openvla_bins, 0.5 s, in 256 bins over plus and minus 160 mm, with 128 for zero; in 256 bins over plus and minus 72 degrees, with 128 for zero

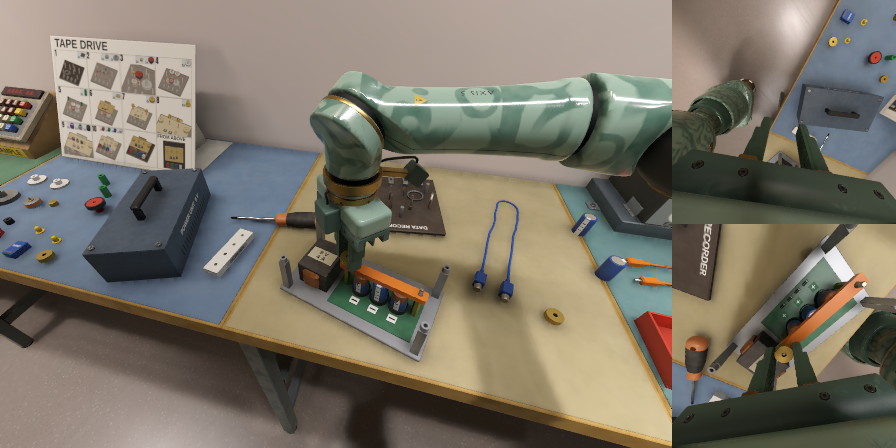R 19 48 437, 0 73 68, 48 60 -64, 24. L -361 -66 261, 0 73 68, 0 -68 73, 36. Base. Head 0 43. Camera 1254, 0 -73 -68

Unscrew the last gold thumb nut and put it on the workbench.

128 128 128 128 52 57 42 128 128 128 128 128 128 82 128 128 128 128 128
